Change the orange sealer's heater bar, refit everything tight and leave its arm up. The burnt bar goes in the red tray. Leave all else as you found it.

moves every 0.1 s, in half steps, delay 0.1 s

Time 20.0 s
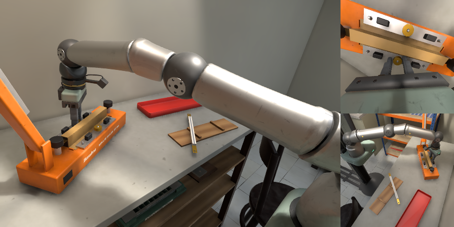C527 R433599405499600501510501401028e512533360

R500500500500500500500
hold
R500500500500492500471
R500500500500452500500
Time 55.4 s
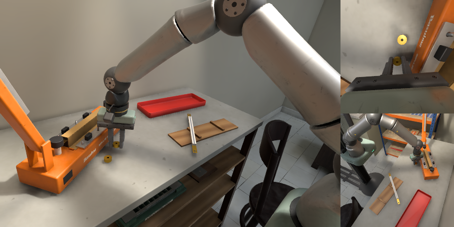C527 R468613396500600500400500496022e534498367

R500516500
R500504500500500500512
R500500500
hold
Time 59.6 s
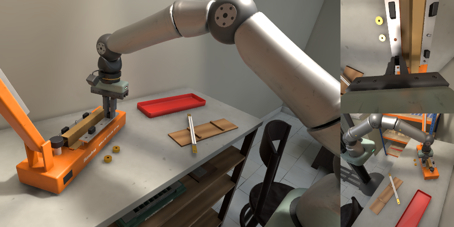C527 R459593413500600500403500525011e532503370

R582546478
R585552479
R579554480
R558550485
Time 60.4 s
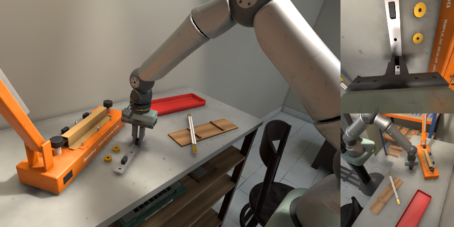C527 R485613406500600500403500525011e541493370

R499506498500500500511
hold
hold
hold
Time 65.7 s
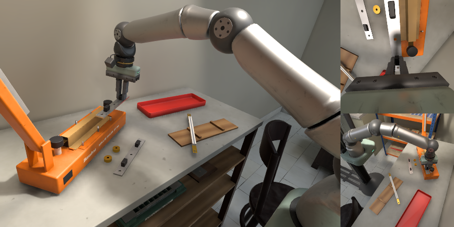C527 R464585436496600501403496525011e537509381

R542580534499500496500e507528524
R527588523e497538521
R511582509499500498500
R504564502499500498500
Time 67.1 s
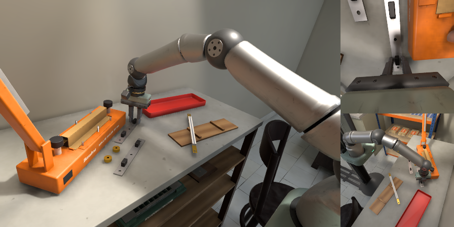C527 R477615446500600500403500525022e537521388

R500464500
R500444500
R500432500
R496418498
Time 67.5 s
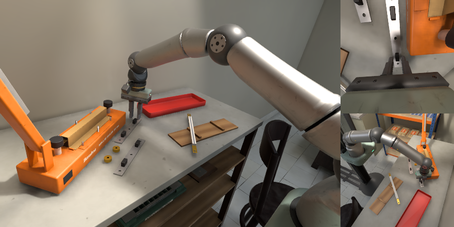C527 R477608446500600500403500525022e538517387

R493410493
R477416477
R460430462500500500513
R445460448
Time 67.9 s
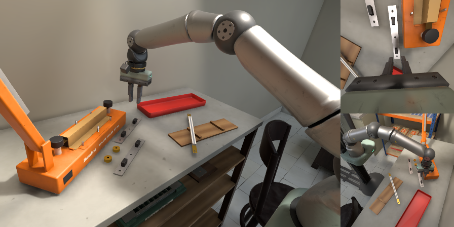C527 R475589443500600500403500525022e540510383

R436484437
R430502432
R430510432
R433516437
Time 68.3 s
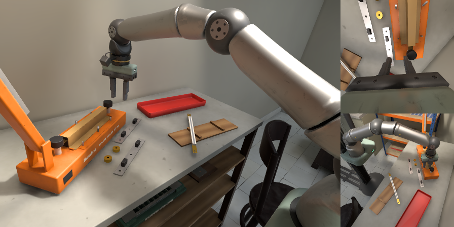C527 R463583432500600500403500525035e533511377

R439520442
R457520459
R474520476
R489512491
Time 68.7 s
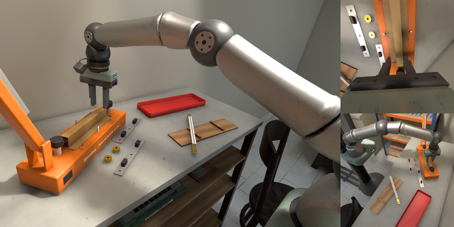C527 R449587419500600500403500525035e525517371

R496504498
hold
hold
hold
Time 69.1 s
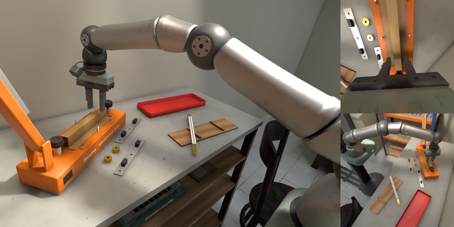C527 R446589417500600500403500525035e524519371

R500516500
R500534500
R500538500
R502532499
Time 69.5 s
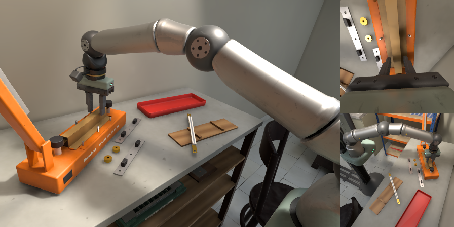C527 R446594417500600500403500525035e523520371

R500518500
hold
hold
R500500500500500500484
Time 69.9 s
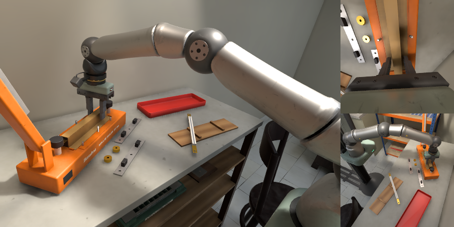C527 R446597417500600500403500525035e523521372

R500500500
hold
hold
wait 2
R500484500
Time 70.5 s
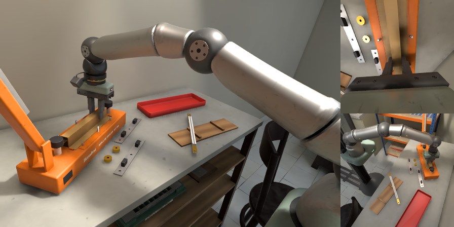C527 R446597417500600500403500525022e523521372

R500470500
R500464500
R502464499
R502462499
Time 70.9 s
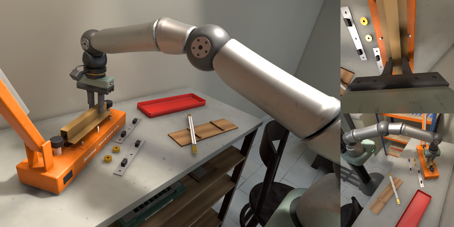C527 R446591417500600501403500525022e523519371

R507462500
R529470497
R555482492
R577498489
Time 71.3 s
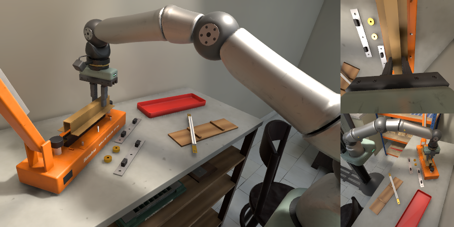C527 R451584416500600501403500525022e526513370

R590514487
R596522488
R594526489e550440488
R593528488
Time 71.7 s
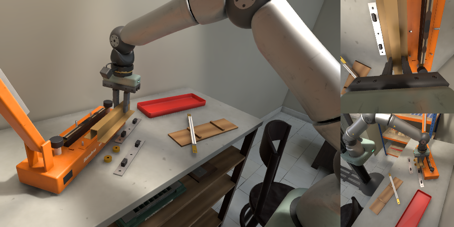C527 R471587413500600501403499525022e539494369

R595528486
R593530488
R589536488
R580548489
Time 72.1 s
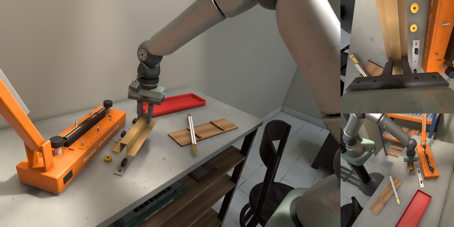C527 R491594411500600501403499525022e550484366

R566558491
R540560495
R517552496
R504542499
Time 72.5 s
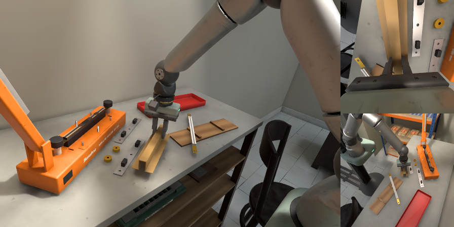C527 R503607409500600500403500525022e553483369

R501530502
R500516500
R500504500500500500512
hold
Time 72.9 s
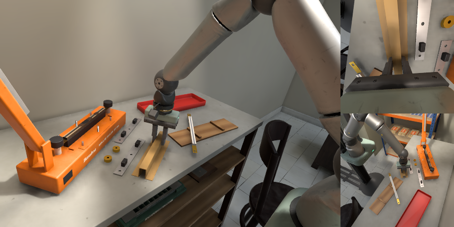C527 R504612409500600501403500525022e551486371

R500500500
hold
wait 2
R500482500
R498466501500502500500
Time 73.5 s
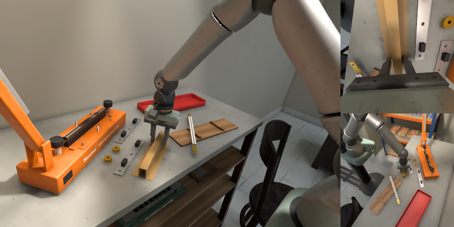C527 R504612409500600500403500525034e551486371

R489460505501516502500
R476462511501536502500
R452462525501560502500
R430460536499578503509
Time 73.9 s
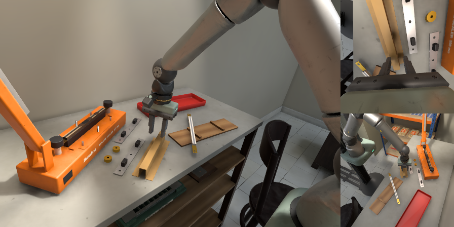C527 R501604410499600501408499538034e552483368

R417462542499586503500
R414464544499588503500e442540489
R414466544501588504500
R414466544501588504500
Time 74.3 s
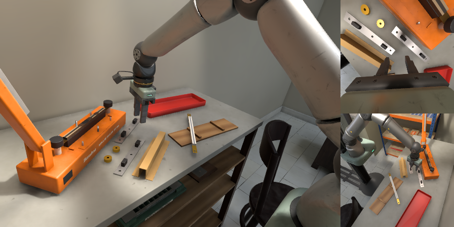C527 R482594420498600502456498590043e542489366

R415466546499588503500
R415468546499586503500
R422472541499580506500
R431478537500574507500
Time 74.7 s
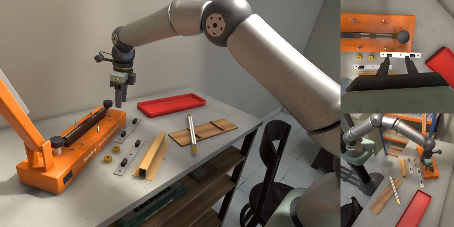C527 R463587430497600503521498598043e530504368

R444488531501562504500
R458500524499548503500
R474504515499530503500
R491502508499512503500
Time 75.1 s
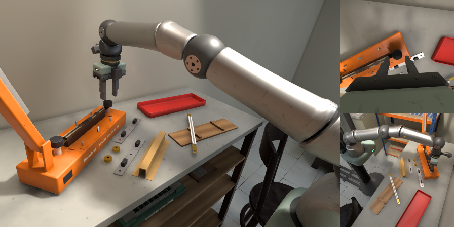C527 R452585436496600504560499580043e523525374

hold
hold
hold
hold
R500516500
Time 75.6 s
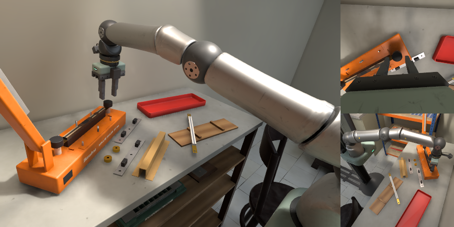C527 R452585437495600503562500578043e523529376

R500532500502502499500
R499536498
R500530500500500500500
R501516502
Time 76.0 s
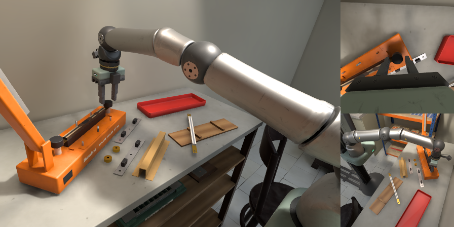C527 R451590436496600504563500578043e522529375

hold
hold
R498500501500500500460
R498500501500500500460
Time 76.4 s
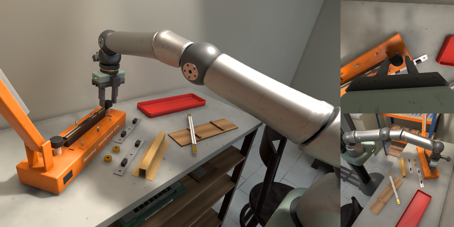C527 R452593437496600504562500578043e522529375

R500500500500500500460
R502500499500500500490
R502500499500500500490
R500500500500500500490
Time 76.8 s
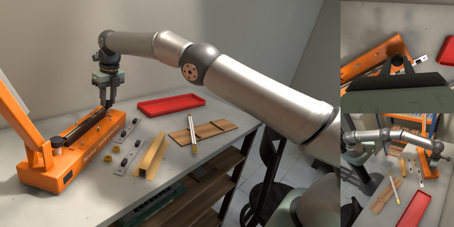C527 R451593437495600504562500578032e522529375

hold
hold
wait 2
R502496499
R502490499
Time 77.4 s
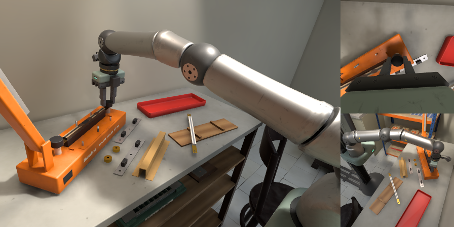C527 R451593437495600504562500578032e522530375

R500484500
R500478500
R502474499
R500490500
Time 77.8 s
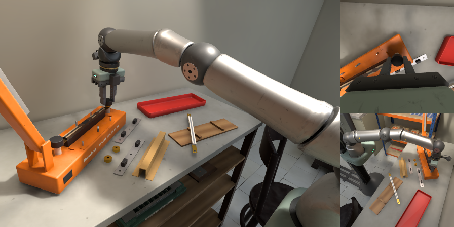C527 R451590437495600504562500578032e522529375

R500494500
hold
hold
hold
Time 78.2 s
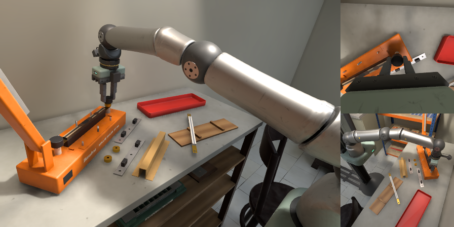C527 R451588437495600504562500578032e523528375

R503488498500506500500
R511478498498518501500
R534486496497542499500
R560506496494566499500
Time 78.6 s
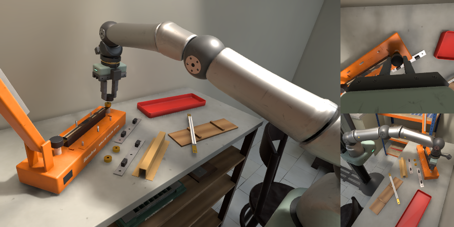C527 R453586436495600504571501571032e523525374

R577528496496574501500
R584548499496576498500
R585558500496574498500e507466478
R584560503496572498500
